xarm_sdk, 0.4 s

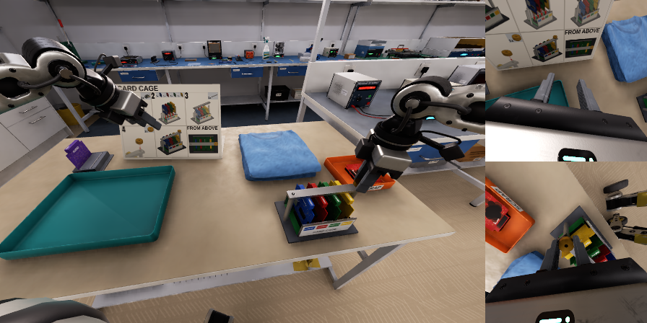R 467 -190 141, 0 0 -100, -99 11 0, 27. L 462 398 225, 59 -5 -81, -8 -100 0, 44. Base. Head 16 40. Camera 122 23 443, 74 20 -64, 27 -96 0
right.set_servo_cartesian([467.2, -189.7, 141.3, -179.9, 0.0, -96.3])
right.set_gripper_position(207)
left.set_servo_cartesian([462.4, 398.0, 225.2, 179.7, -36.0, -4.7])
left.set_gripper_position(341)
base.move(0.0, 0.0, 0.0)
head.move(15.5, 40.1)

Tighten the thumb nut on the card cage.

right.set_servo_cartesian([467.2, -189.8, 140.3, -180.2, 0.4, -112.3])
right.set_gripper_position(323)
left.set_servo_cartesian([462.4, 397.8, 224.4, 179.7, -36.0, -4.7])
base.move(-0.1, 0.0, 0.0)
